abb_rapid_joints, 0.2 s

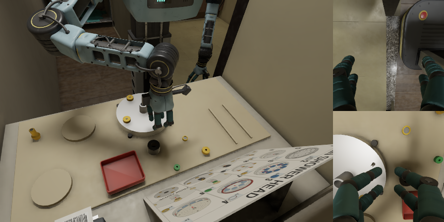R joints 61 45 -71 101 71 -92 55, 468 -188 896, -1 1 -100, 100 -6 -1, 20, tips 19 -18 131, 19 18 131, -19 18 131, -19 -18 131. L joints -61 33 -14 98 5 -32 120, 0 310 578, 0 0 -100, 0 -100 0, 112, tips 19 66 131, 19 -66 131, -19 -66 131, -19 66 131. Torso joints 721. Base. Camera 818 -359 1358, -60 33 -73, 41 91 8
T_ROB_R: MoveAbsJ [61.4,45.2,-70.6,100.7,71.0,-92.1,55.0], vmax, fine, tool0;
T_ROB_R: g_MoveTo 20.0;
T_ROB_R: Set_thumb [18.5,-18.2,130.9];
T_ROB_R: Set_index [18.6,18.0,131.2];
T_ROB_R: Set_middle [-18.6,18.0,131.2];
T_ROB_R: Set_ring [-18.6,-18.0,130.8];
T_ROB_L: MoveAbsJ [-60.7,32.5,-13.6,97.8,5.4,-32.4,120.3], vmax, fine, tool0;
T_ROB_L: g_MoveTo 111.7;
T_ROB_L: Set_thumb [18.6,66.1,131.0];
T_ROB_L: Set_index [18.6,-66.1,131.0];
T_ROB_L: Set_middle [-18.6,-66.1,131.0];
T_ROB_L: Set_ring [-18.6,66.1,131.0];
Set_torso [720.7];
Set_base [0.0,0.0,0.0];

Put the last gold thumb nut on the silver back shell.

T_ROB_R: MoveAbsJ [65.8,33.0,-74.0,86.0,70.1,-90.5,22.2], vmax, fine, tool0;
T_ROB_R: g_MoveTo 20.5;
T_ROB_R: Set_thumb [18.9,-18.2,130.9];
T_ROB_R: Set_index [18.6,18.3,131.3];
T_ROB_R: Set_middle [-18.6,18.5,131.0];
T_ROB_R: Set_ring [-18.6,-18.4,130.9];
T_ROB_L: MoveAbsJ [-60.7,32.5,-13.7,97.7,5.5,-32.4,120.3], vmax, fine, tool0;
Set_base [0.1,0.1,0.0];
